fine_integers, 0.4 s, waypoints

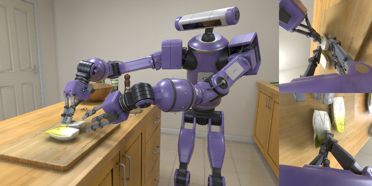R 600 -544 57, 57 -8 -82, 71 -46 54, 0. L 611 -424 75, -9 -88 -46, -38 46 -80, 30. Camera 1274 -18 316, -94 -29 -18, -30 95 1
59984,-54384,5719,23122,13595,6663,0,61119,-42367,7520,4162,-24336,14507,3011

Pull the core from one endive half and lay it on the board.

59891,-54506,4362,23268,13707,6325,0,61485,-42574,7336,4174,-24341,14486,3008
